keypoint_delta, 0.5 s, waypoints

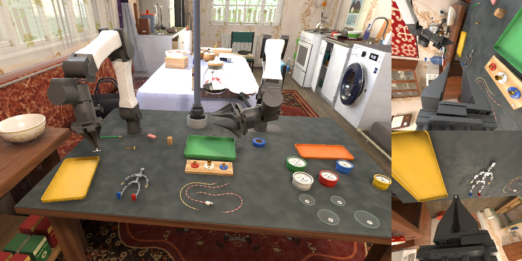R -321 411 654, 20 92 -33, 96 -11 26, 1. L 69 340 725, -97 23 -4, 23 97 5, 30. Camera 527, 0 47 88, 100 -1 0

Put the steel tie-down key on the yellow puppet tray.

R451520473455505516446508498 L500500500500500500500500500
